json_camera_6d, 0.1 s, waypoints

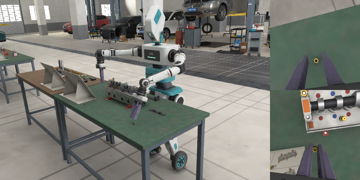R -305 -88 2231, 4 95 30, 40 26 -88, 12. L -12 195 1715, -30 95 6, -55 -22 80, 35. Base. Camera 763, -5 -95 -30
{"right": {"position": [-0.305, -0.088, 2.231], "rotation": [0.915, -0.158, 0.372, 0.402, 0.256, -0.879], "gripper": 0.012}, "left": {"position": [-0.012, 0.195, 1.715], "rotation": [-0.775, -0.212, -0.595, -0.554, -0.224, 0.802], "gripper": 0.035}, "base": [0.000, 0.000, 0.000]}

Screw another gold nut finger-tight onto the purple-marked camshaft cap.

{"right": {"position": [-0.255, -0.133, 2.271], "rotation": [0.595, -0.274, 0.755, 0.802, 0.142, -0.581], "gripper": 0.000}, "left": {"position": [-0.012, 0.195, 1.714], "rotation": [-0.783, -0.211, -0.586, -0.543, -0.228, 0.808], "gripper": 0.035}, "base": [0.000, 0.000, 0.001]}
